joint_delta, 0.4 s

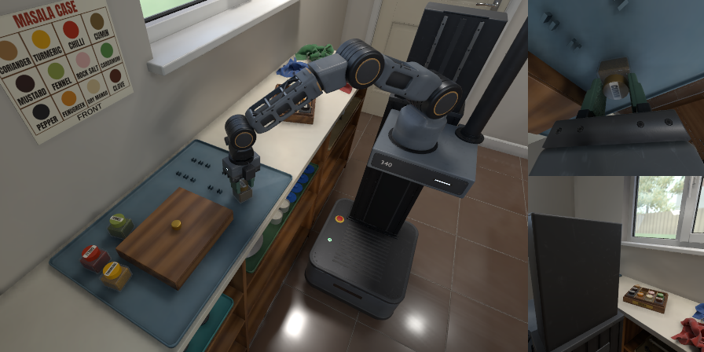R joints 43 60 62 0 58 72, 496 -406 59, 1 0 -100, -91 42 -1, 37. Torso joints 541. Base. Camera 1030 -48 703, -64 -34 -69, -49 87 2

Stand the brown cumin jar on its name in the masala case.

R501498501500500499490 B500500500
